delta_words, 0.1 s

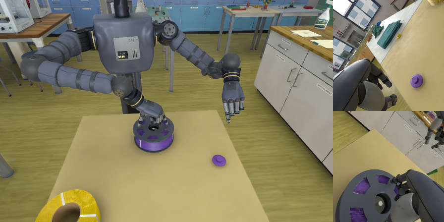R -53 539 611, -1 100 0, 99 1 11, 71, tips 15 -12 123, 15 106 124, 6 43 74, -10 40 66, -21 39 59. L 240 470 568, 14 94 -31, 28 26 92, 7, tips 15 -31 124, 15 -63 126, 7 -44 74, -10 -40 66, -22 -39 59. Base. Camera 621, 0 61 79, 100 -1 0

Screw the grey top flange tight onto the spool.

R right 0 ccw 20 close 1i500499500m500500500r500500500l500500500 L right 0t500500500i500500499m500500500r500500500l500500500 B500500500
